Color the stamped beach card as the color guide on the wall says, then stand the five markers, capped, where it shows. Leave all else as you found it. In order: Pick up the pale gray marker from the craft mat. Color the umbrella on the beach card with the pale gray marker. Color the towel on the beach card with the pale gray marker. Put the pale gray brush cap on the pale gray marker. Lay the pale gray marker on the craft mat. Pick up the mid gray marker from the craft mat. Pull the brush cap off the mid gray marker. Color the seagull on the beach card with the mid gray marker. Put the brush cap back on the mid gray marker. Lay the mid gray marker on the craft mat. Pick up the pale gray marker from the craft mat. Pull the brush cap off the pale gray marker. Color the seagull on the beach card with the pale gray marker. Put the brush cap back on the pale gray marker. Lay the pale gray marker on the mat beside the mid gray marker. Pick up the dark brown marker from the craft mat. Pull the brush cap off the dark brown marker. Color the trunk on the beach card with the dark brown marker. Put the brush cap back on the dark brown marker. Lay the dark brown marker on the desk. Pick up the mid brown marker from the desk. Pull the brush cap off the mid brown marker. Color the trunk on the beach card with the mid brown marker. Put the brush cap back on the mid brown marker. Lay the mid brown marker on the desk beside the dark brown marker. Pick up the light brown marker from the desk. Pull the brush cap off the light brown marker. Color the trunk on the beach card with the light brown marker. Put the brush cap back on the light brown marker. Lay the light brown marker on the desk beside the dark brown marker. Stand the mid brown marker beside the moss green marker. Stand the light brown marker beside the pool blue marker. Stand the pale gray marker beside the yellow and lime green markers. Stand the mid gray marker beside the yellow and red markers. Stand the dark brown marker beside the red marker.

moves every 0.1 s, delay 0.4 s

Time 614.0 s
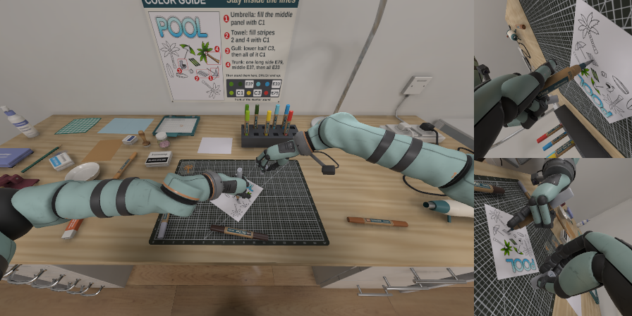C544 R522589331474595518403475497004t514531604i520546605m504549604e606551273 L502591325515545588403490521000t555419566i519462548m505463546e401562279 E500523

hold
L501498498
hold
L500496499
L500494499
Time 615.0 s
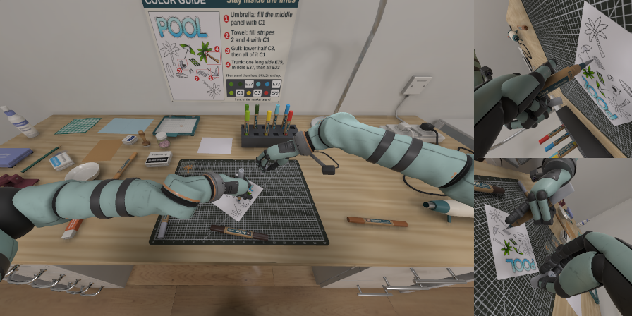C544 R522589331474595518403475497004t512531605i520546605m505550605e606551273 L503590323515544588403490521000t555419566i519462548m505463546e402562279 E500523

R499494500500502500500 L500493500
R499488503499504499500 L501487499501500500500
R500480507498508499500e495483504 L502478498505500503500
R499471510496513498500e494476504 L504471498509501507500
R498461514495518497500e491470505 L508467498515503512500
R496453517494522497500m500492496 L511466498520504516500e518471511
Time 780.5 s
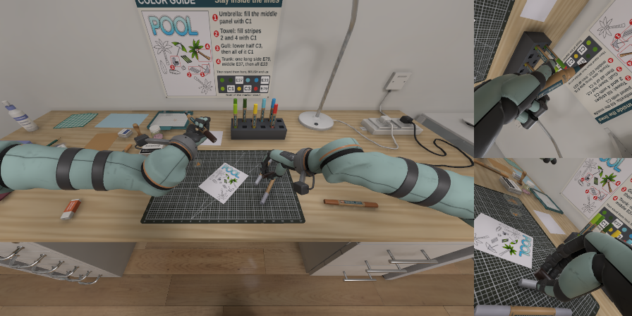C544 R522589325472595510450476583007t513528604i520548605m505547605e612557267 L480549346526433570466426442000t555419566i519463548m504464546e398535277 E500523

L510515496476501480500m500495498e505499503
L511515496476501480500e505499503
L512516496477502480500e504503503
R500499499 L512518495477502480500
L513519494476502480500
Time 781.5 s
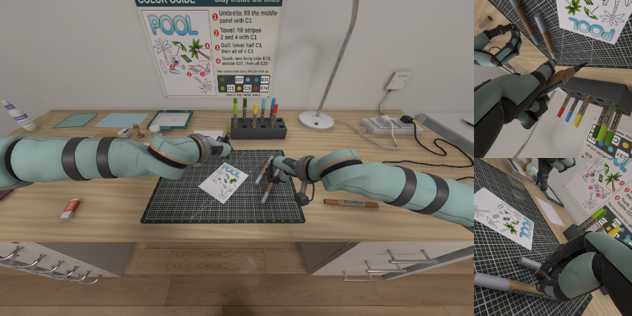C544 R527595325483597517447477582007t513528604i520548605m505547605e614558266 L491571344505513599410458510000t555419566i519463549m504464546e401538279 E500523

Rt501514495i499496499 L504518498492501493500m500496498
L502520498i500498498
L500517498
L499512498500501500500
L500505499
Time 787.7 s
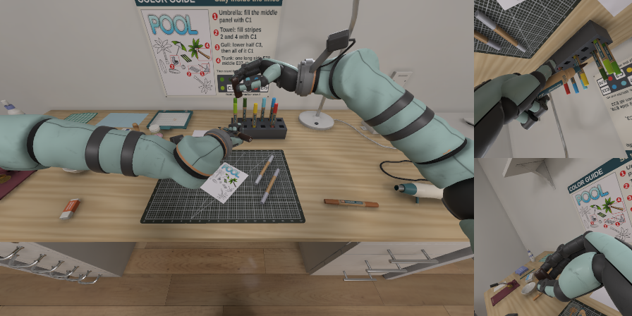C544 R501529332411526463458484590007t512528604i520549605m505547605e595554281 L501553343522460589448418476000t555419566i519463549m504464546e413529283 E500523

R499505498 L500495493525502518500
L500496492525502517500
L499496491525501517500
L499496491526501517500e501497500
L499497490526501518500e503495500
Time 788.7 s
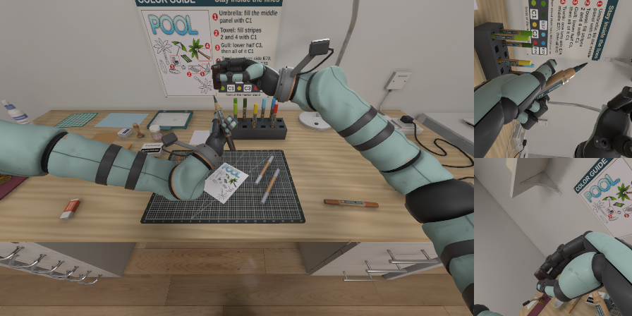C544 R492524330410497456457488589007t512528604i520549605m505547605e589561283 L502546334572434522494463407000t555419566i519463549m504464546e413528283 E500523

L500498494511501507500
L500498496507500504500
L500498497503500502500
hold
L500499499
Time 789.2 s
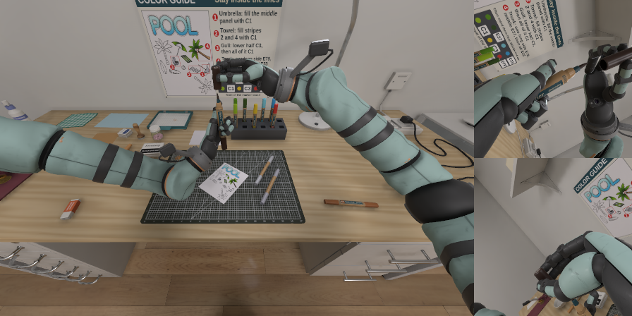C544 R492524331410497456457488589007t512528604i520549605m505547605e589561283 L503547328588452498498502400000t555419566i519463549m504464546e414525282 E500523

hold
hold
hold
R500500499498502500500t501516494i499495498m500491495 L500498499
R501502499497504500500
R501506498498504499500
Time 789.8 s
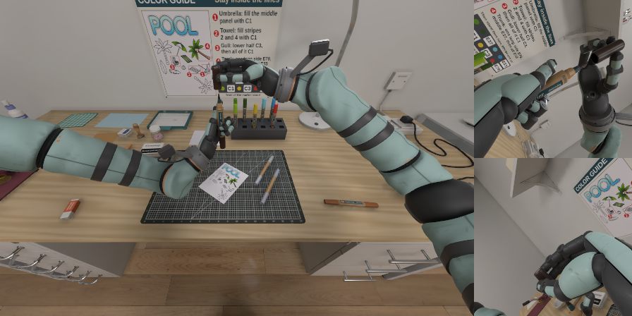C544 R492524331410497456457488589007t512528604i520549605m505547605e589561283 L503548327590456494498508400000t555419566i519463549m504464546e414524282 E500523

R501509498498503499500t501516494
R500511499
R499512499
R499510499
R500507498
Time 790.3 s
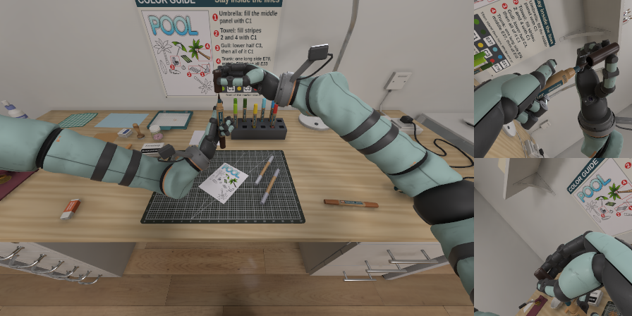C544 R492526331408496461461492592007t512528604i520548605m506548605e591560282 L503547327590456494498508400000t555419566i519463549m504464546e414524282 E500523

R500506498
R500504499t501512496i499496499m498492496
R500501499t500504499i500499500m499497499
Rt500499500i500501500m500501500
Rt500499500i500501500m501502500
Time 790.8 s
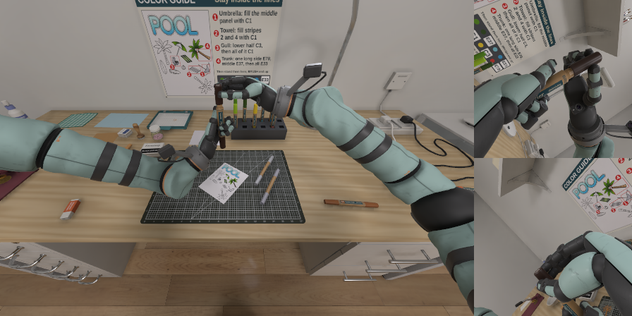C544 R492532331408496461462493592007t512528604i520549605m507548605e592564281 L503548327590456494498508400000t555419566i519463549m504464546e414524282 E500523

Rt500499500i500502500m501502500
Rt500498500i500503500m501502500
Rt500494500i500506500m500507500
Rt500490500i500510500m499511500
Rt501493500
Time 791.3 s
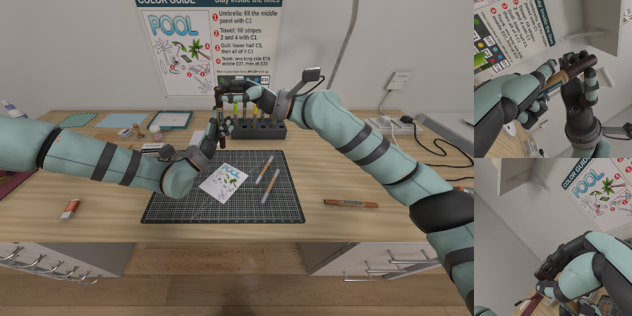C544 R492534331408496461462493592011t512526604i520550605m506549605e592566281 L503547327590456494498508400000t555419566i519463549m504464546e414524282 E500523

hold
hold
hold
hold
hold
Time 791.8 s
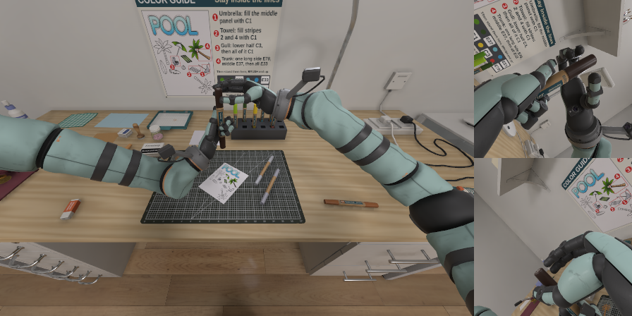C544 R492534331408496461462493592029t512518604i520560605m506560605e592565281 L503548327590456494498508400000t555419566i519463549m504464546e414524282 E500523

R500494498
R499487498
R498478497497500502500
R495473495494499504500
R489475489488497509500
R482481484481496514500
R474483481477497515500
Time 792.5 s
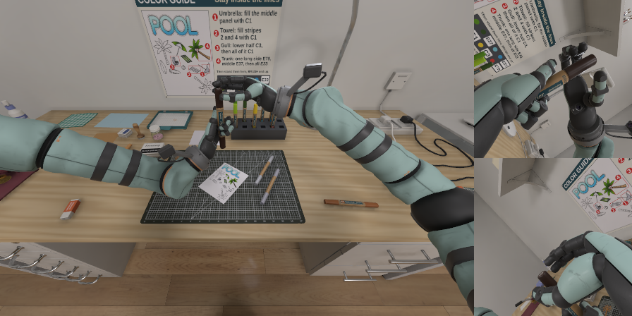C544 R492531331408496461462493592031t513517604i520561605m506561605e592564281 L503548327590456494498508400000t555419566i519463549m504464546e414524282 E500523

R467482482479499512500
R466488490492505500500
R470496500507510487500
R481500507514512482500
R490502509516511482500
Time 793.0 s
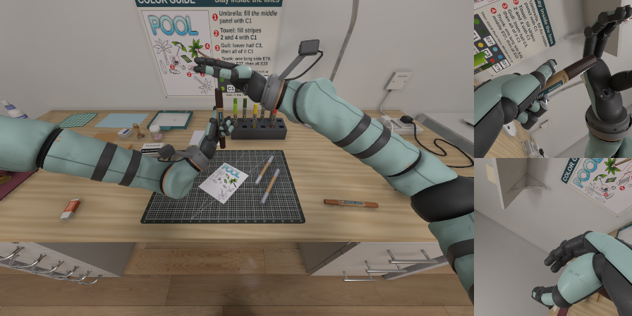C544 R484519325413468462457511590031t513517604i520561605m506561605e589558283 L503548327590456494498508400000t555419566i519463549m504464546e414524282 E500523

R495503507514509485500
R497504505510506489500e490475494
R498506503506504493500e493492499
R499509501503502496500e497500501
R499511499
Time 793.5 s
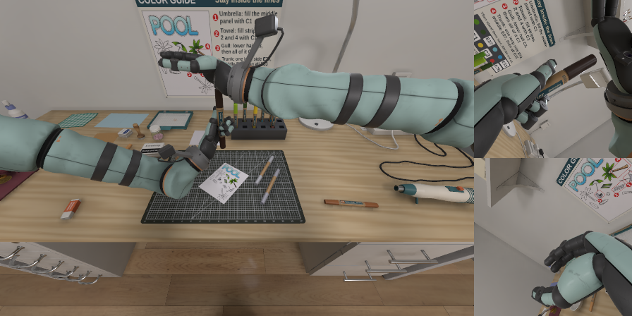C544 R470518326404486474473508596031t513517604i520561605m506561605e584523282 L503548327589456494498508400000t555419566i519463549m504464546e414524282 E500523

R500507498501500500500
R501505498501500501500 L500498498500500501500
R501503499500500502500 L501497499500500502500
R501502499499500503500 L501496499501500502500
R501502499499500504500 L501495499501500502500i500498498m500498498
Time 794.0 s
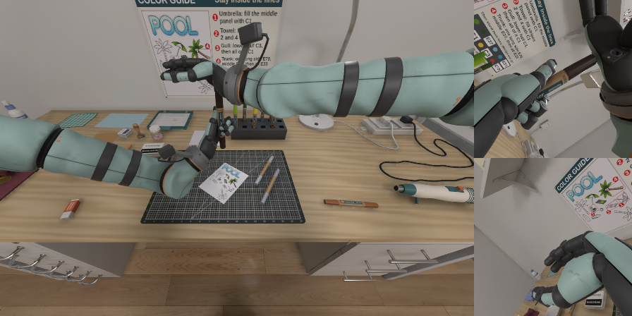C544 R469523328402499480480501598031t513517604i520561605m506561605e581516280 L503548327590456494498508400000t555419566i519463549m504464546e414524282 E500523

R501502499500500504500 L501493499501500502500m500497498
R501503499500500504500 L502493498501500502500i500497498
R501504498499500505500 L502493498501500503500
R501505498499500506500 L502493498i500496498m500494498
L502493498502500503500
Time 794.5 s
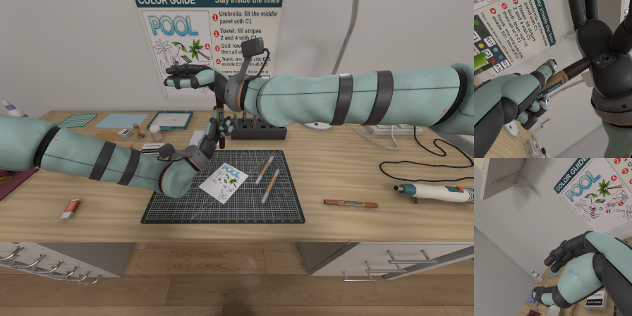C544 R470525329402497480480500598031t513517604i520561605m506561605e582519282 L503548327590458494498508400000t554419566i519463549m504464546e414523282 E500523

L501496499i501496498
R499501498
hold
Li500497499m500497499
L501499499500500501500
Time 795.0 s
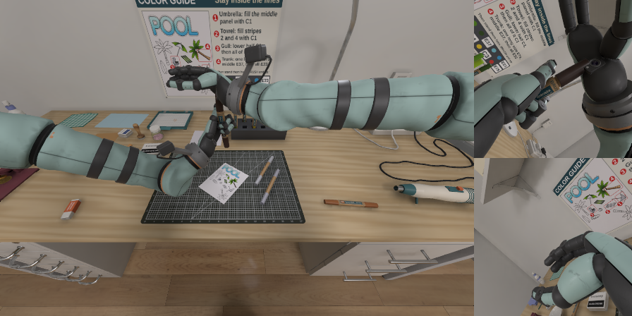C544 R470526329402493481481500598031t513517604i520561605m506561605e582521282 L504546327591459494497509400000t554419566i519462547m504462544e414522282 E500523

hold
hold
hold
R498496497500500497500 L499501499499500499500
R497494496501500494500 L499503498499500497500
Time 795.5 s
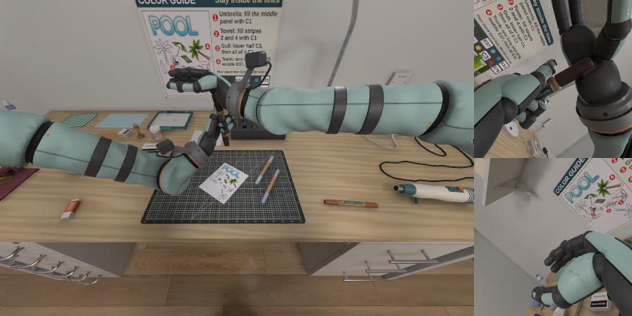C544 R470526329402491480480499598031t513517604i520561605m506561605e582523283 L504546327592461494497509400000t555420566i519462547m504462545e414521281 E500523

R498493497 L499502498500500496500
R499492498500500498500 L499501499499500497500
R500488498500500498500
R500485497500500497500 L500499499
R499487497
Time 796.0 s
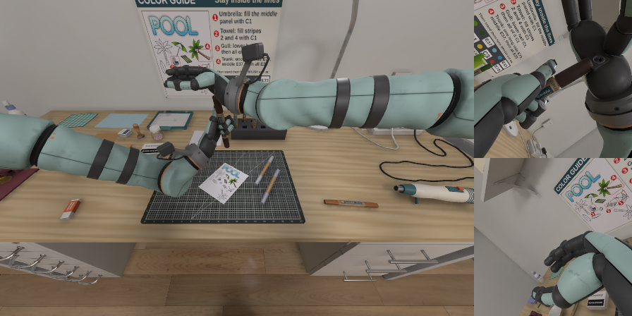C544 R469525329402496480480500598031t513517604i520561605m506561605e582520282 L503547327591458494498509400000t555420566i519461547m504462545e414523282 E500523

R499491498501500499500
R500495499
hold
hold
R500498498
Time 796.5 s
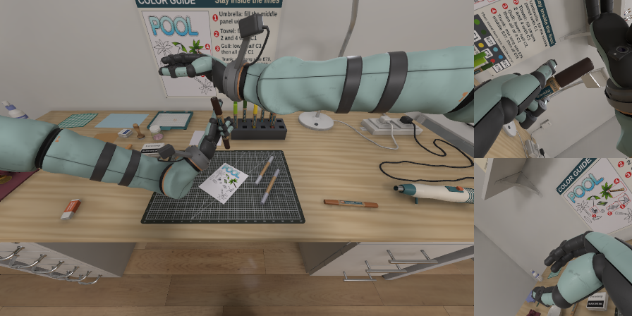C544 R469520328402499480480500598031t513517604i520561605m506561605e581514280 L503548327590456495498508400000t555420566i519461547m504462545e414524282 E500523

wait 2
R504498497498500500500 L499499499498500501500
R510497496495500500500 L499500499496500503500e501492498
R520495495492499500500 L499500499493500505500
R529495495490499501500 L501500499491500507500
R540500497491499501500 L502499500492500507500
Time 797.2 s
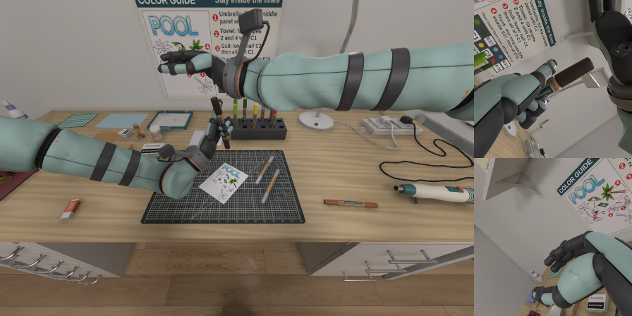C544 R469519328402500480480500598031t513517604i520561605m506561605e581514280 L503548327590456495498508400000t555420566i519461547m504462545e414524282 E500523

R546509500494498500500 L503498499494500505500
R544519505500498500500 Le498498499
R539527510506498500500
R530528510510499500500
R521524509511500500500
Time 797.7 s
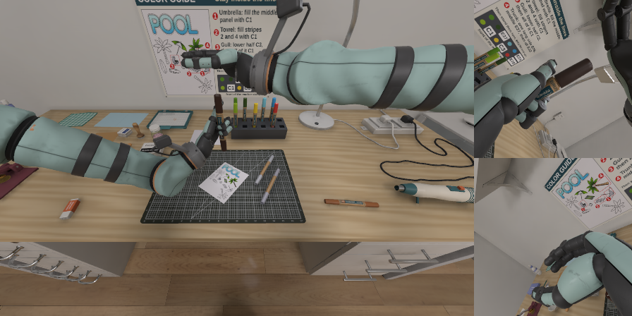C544 R482518327402496480479514597031t513517604i520561605m506561605e593516275 L503548328594465500498495400000t555420566i519461547m504462545e413517279 E500523

R512515505508499500500
R506508502505499500500
R502503501
hold
hold
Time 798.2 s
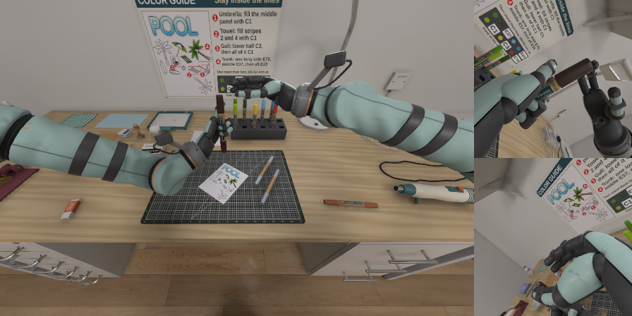C544 R500531331403498477477506597031t513517604i520561605m506561605e606545274 L503549328594467501498492400000t555420566i519461547m504462545e412517279 E500523

hold
R499493498
R498487498
R494478501497500502500
R487471505493500505500
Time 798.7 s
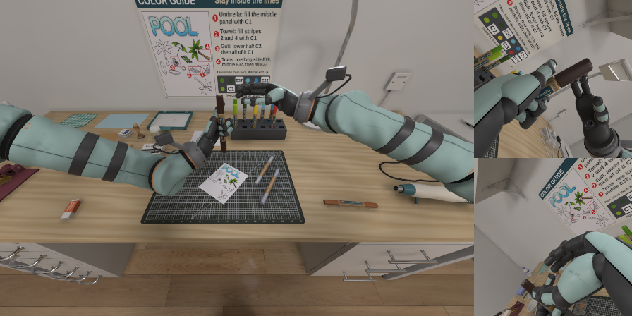C544 R503535333403500477477500597031t513517604i520561605m506561605e606551274 L503549328594467501498492400000t555420566i519461547m504462545e412517279 E500523

R473469511487501510500
R459470514483502514500
R447476509486504510500
R443485500493507503500
R455497488505510494500
